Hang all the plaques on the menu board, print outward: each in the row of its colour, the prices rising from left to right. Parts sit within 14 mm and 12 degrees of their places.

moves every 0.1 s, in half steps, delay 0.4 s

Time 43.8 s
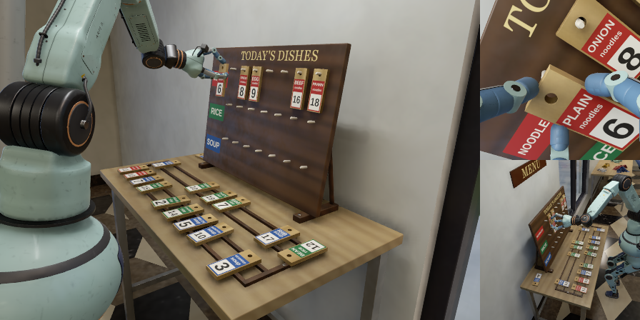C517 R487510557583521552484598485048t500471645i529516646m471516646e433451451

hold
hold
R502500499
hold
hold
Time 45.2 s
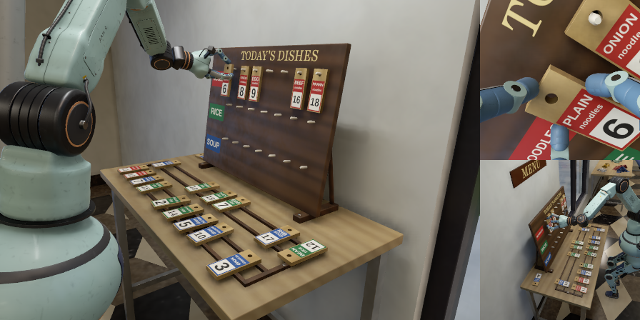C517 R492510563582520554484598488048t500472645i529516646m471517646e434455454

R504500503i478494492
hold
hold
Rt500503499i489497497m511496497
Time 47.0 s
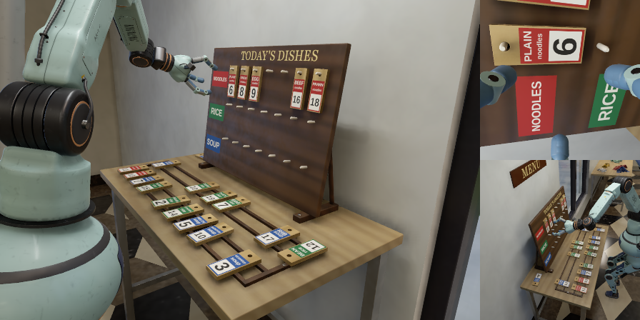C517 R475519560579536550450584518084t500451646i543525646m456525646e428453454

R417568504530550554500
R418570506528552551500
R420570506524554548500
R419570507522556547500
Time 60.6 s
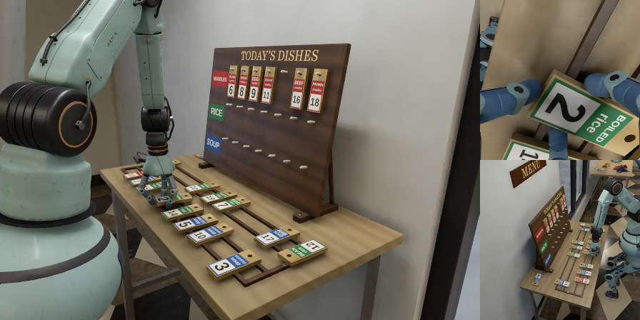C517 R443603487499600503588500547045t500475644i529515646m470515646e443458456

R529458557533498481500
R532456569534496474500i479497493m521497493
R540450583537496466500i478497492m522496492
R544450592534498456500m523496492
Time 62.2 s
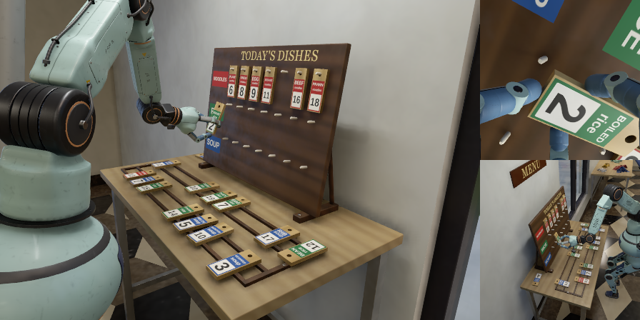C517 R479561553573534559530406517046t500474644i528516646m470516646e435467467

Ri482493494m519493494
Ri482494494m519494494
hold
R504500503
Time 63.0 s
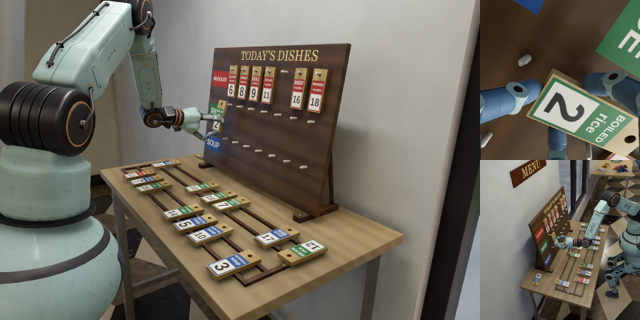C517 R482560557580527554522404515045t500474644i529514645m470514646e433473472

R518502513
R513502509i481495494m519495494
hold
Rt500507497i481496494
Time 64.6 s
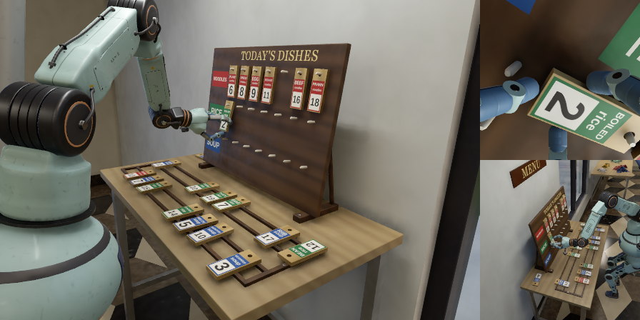C517 R487561561580526554521403516054t500469645i533517646m467517646e436476473

R416520480497472557500
R414524485491476558500
R412528486487478558500
R410530489481480556500
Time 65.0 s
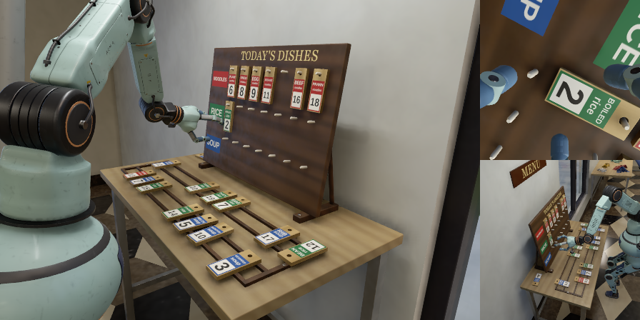C517 R477561556569537563534407517083t500451646i543524646m457524646e435465465

R411532491476484550500
R411534493471488546500
R407536498465488542500
R406540500459488534500
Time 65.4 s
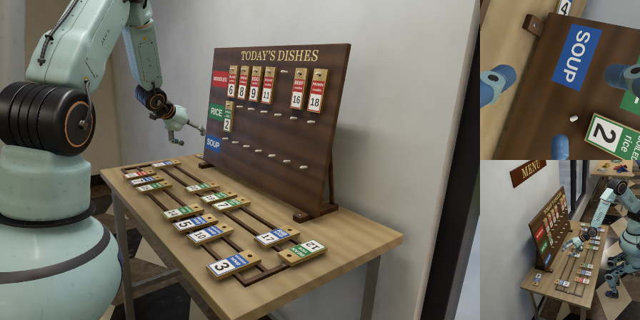C517 R455567552531563571567433530084t500450647i543524646m457525646e436457456

R400544501453490526500
R400552501448494513500
R395558501448494504500
R403564502449498492500
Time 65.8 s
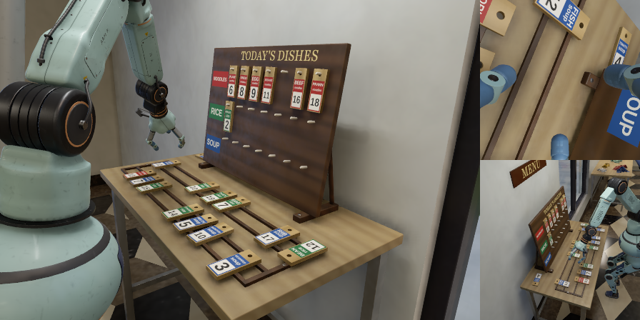C517 R435574549500582558581466548084t500450647i543524646m457525646e435457457

R420564500456502484500
R449554501469504482500
R475536499482504487500
R491516500492502493500
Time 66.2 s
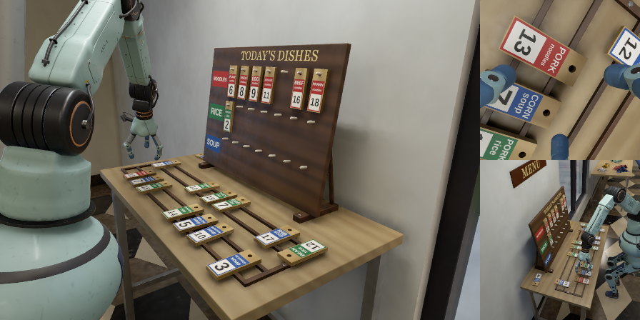C517 R413586549488596525581495559084t500450647i543524646m457525646e427468469

hold
hold
R500520500t500502500i498499500m502499500
R500538500t500512500i489494500m511494500
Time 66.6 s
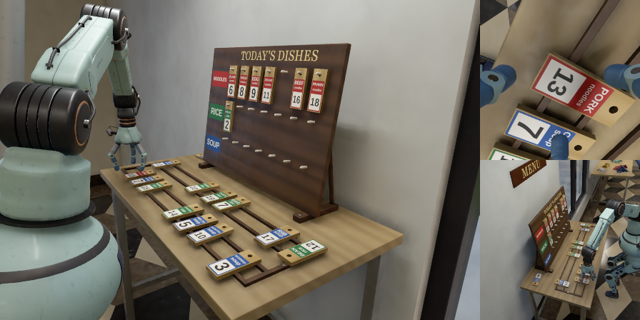C517 R402597548499600500582500557084t500450647i543524646m457525646e416483479

R500540500
R500532500t500512500i489495500m510494500
R502520499t500511500i490495500m510494500
R502512499t500504499i496498499m505497499
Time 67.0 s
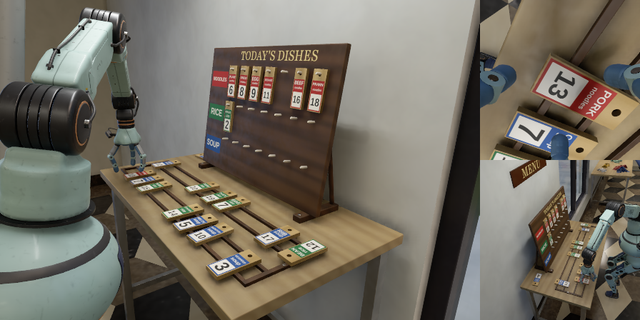C517 R401599548500600499582500557083t500451647i543524646m457525646e415485480

R500506500t500509497i489494497m511494497
Rt500512496i483491494m517491494
Rt500513496i481490494m519490493
hold
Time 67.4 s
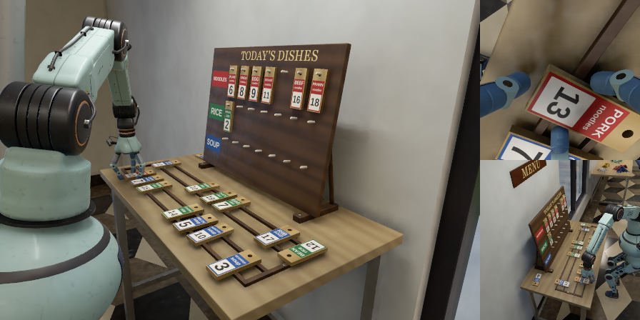C517 R401606548500600499582500557056t500465647i531518646m468518646e415489482

Ri482491494
Rm519492493
R502496499501498502500
R504478498504498503500
R513454494506498504500
R538432483513496507500
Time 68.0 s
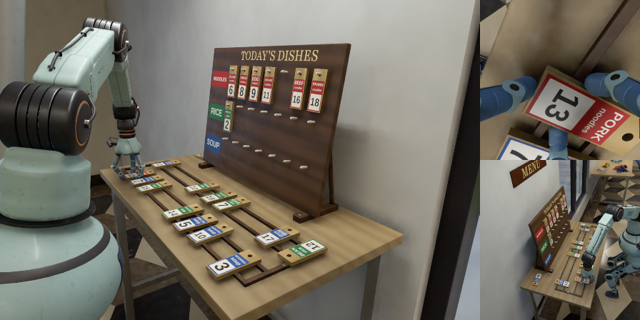C517 R401606548500600499582500557048t500470645i529515646m471515646e415490482

R567416469521494510500
R587414459527494509500
R594422455528498506500i482493493
R597428453530500501500
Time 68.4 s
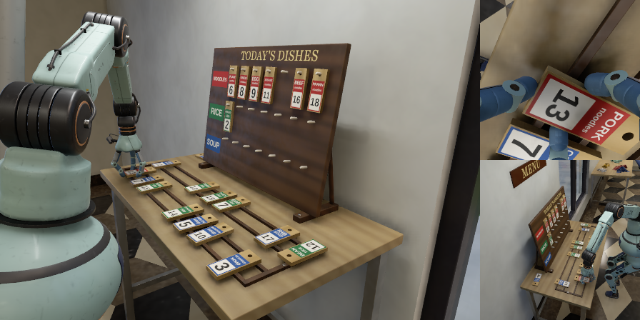C517 R402603548499600501582500558048t500470645i529515646m471515646e416485480

R601430451531502495500
R606428449531504491500
R606432449531506487500
R607434451533508481500
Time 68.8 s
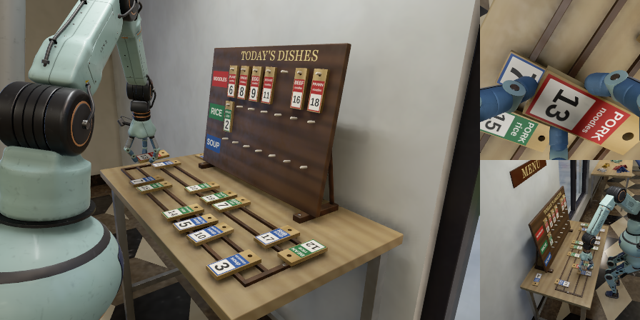C517 R419584540492598521580494560048t500470645i529515646m471515646e429463465

R605436451531508478500
R603440455528508475500
R603444455526510471500
R602450458522512469500i481494493m519493493
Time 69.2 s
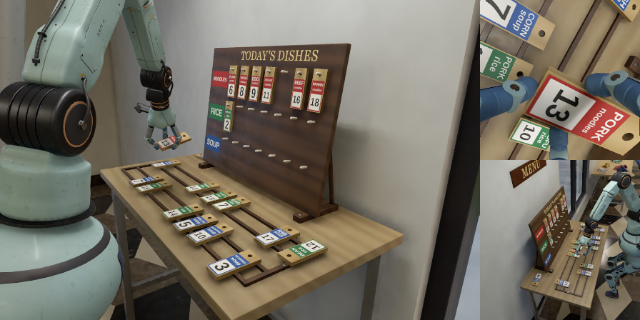C517 R442569530498590543580475554048t500470645i529515646m471515646e437448445

R600452459521514465500
R601450460517514462500
R599452461514514462500
R598452464512516461500
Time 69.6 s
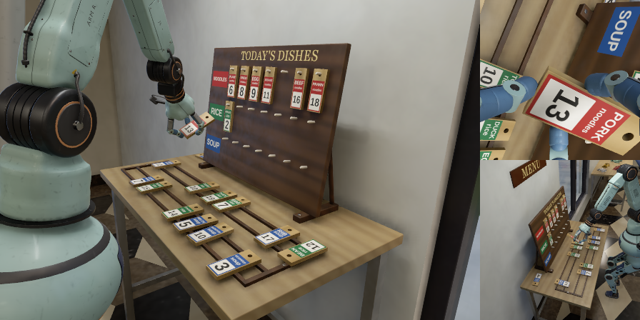C517 R464555520517577562576450541048t500470645i529516646m471515646e439440428

R599454466509518460500
R600454468505520457500
R599456470503520458500
R604458475503522456500
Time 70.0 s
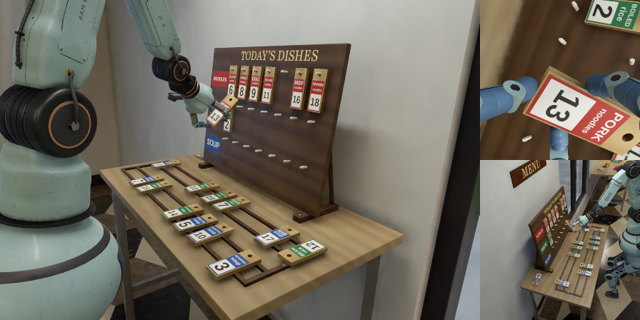C517 R485544512541560568563427526048t500470645i529516646m470516646e439438420

R601464483499522458500
R576478495497516468500
R549492504498510479500
R523498506t500509497m520493493
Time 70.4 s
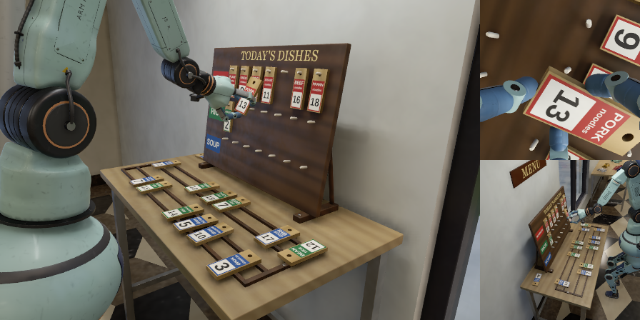C517 R507533504565541564541410516048t500471645i529516646m470516646e440438419

hold
hold
hold
hold
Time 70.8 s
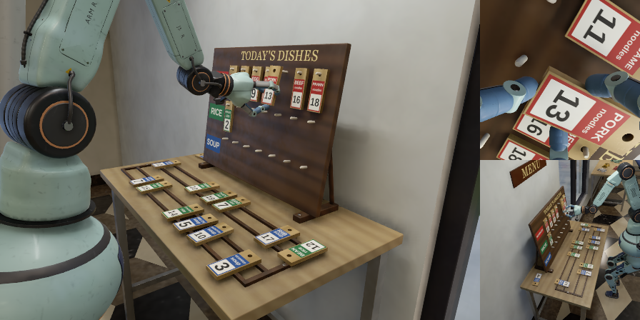C517 R525527501580524555520403513048t500471645i529516646m470516646e446442425

hold
Ri481494493m521494493
R501502502
hold
hold
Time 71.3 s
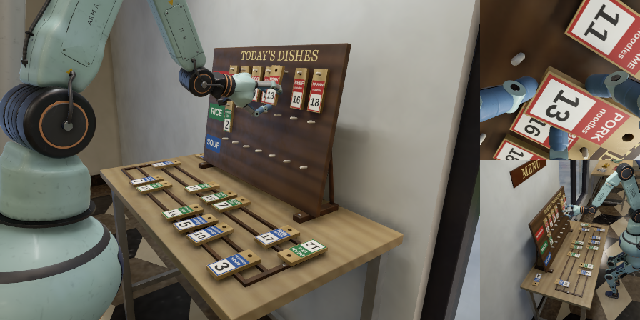C517 R525527502581523555519403513048t500470645i529516646m471516646e447442426

hold
R507500505
R514502511501502497500
R521504514
R523504515500500500500
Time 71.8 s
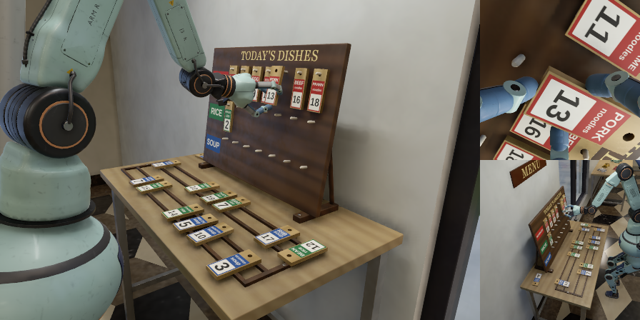C517 R526527502580523555519403513048t500471645i529516646m471516646e447442426

R523502515
R520502512
R511502508
hold
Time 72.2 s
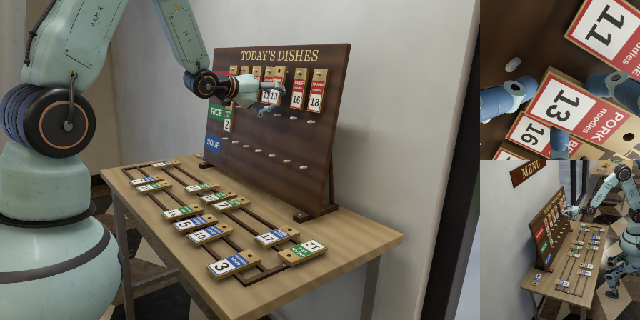C517 R528528504581522554518402512048t500471645i529516646m471516646e449444428

hold
hold
hold
Rt500506498i485495495m516494495
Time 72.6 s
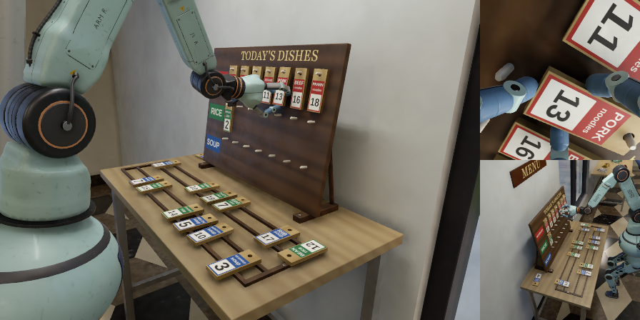C517 R532528507581522554518403513048t500471645i529516646m471516646e451445430

R497500499t500502500i495498499m506498499
R496500497t500499500i501500500m499501500
R493498495t500497500i503502500m497502500
R485496488t500495500i504503500m496502500
R470498481499498503500t500480500i514509500m486509500
R445512471496492520500t500483500i512508500m488508500
R425530466494488537500t500487500i509506500m491506500
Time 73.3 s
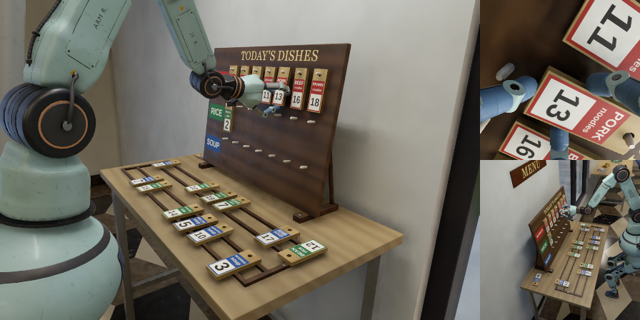C517 R532528506581522554518403513050t500470646i530516646m470517646e451445430

R422550470490486543500i503502500
R428566478487486545500t500499501
R436576485483488547500
R438580488479490547500
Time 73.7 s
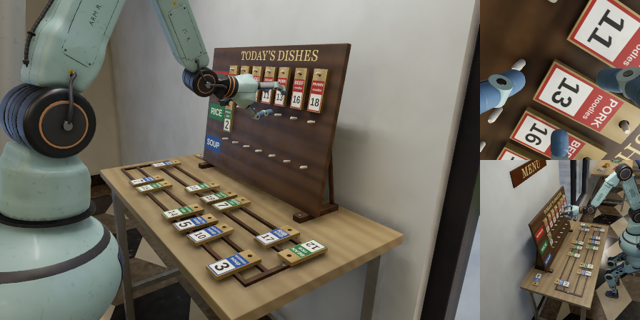C517 R525529502578527556524404514076t500454646i540523646m460523647e447442425

R440582492476492546500
R445584497475494544500
R448586499471496541500
R449588501468496539500
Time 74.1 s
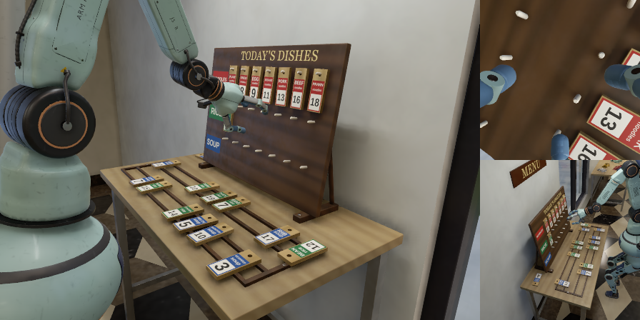C517 R509543497559555559551418525084t500450646i543525646m457525646e442438419

R447592502463496539500
R448598504458496537500
R454602505454496532500
R455606505452498529500
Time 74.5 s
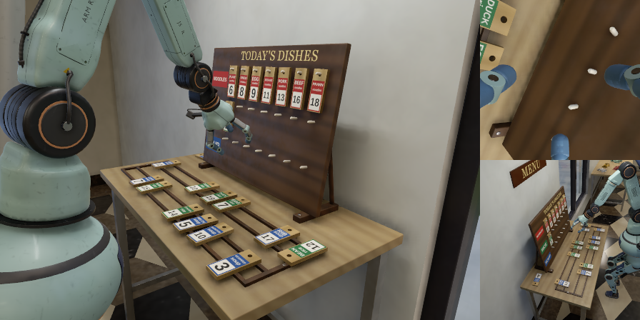C517 R496562496535580548572444541084t500450647i543525646m457525646e445441424

R468590503459500521500
R483564502471500513500
R492534502486500507500
hold
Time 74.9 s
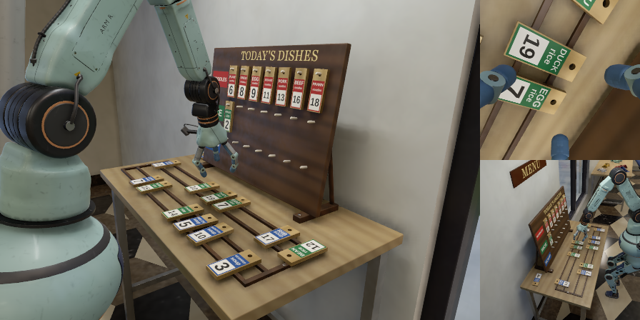C517 R485583495511597522581479554084t500450647i543525646m457525646e453451439

R500500500500500500500
hold
R500502500t500505500i496498500m504498500
R500516500t500512500i489494500m510494500
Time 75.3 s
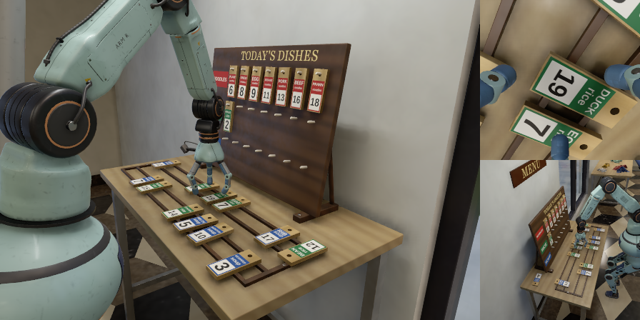C517 R480597495500600500582500557084t500450647i543525646m457525646e458463452

R500534500t500512500m510494500
R500538500t500512500i490494500m510494500
R499532498t500505500i490494500m510494500
R500522500t500506500i496498500m504498500
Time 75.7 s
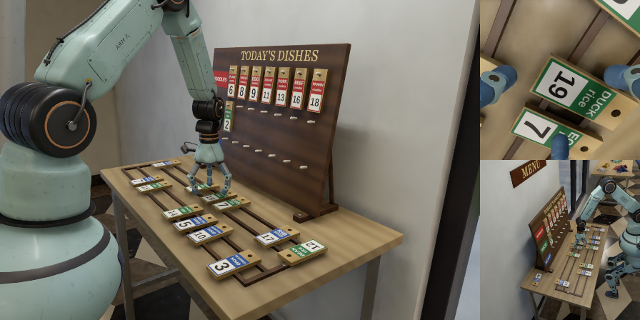C517 R479598495499600499582501557080t500453647i542524646m458524646e458463452

R500514500t500505500i496498500m504498500
Rt500504499i496498499m504498499
Rt500507497i489494496m511494496
Rt500512495i482491493m518490493
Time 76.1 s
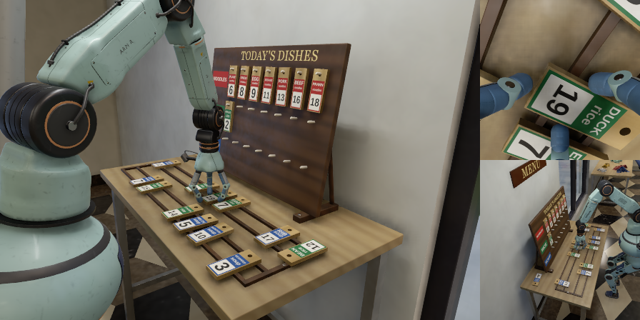C517 R479605495499600499582501557054t500465647i531517646m469517647e460467456

Rt500513495i480490492m520490492
Ri481491493
hold
R500498500
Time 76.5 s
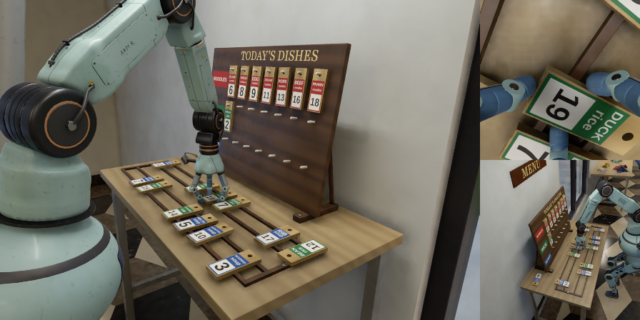C517 R479606495500600499582501557050t500469646i530516646m470516646e460469457

R500486500502500499500
R504470498505500497500
R514446488520498490500
R529430477533498481500
R542426468538500477500
R553432462538502474500
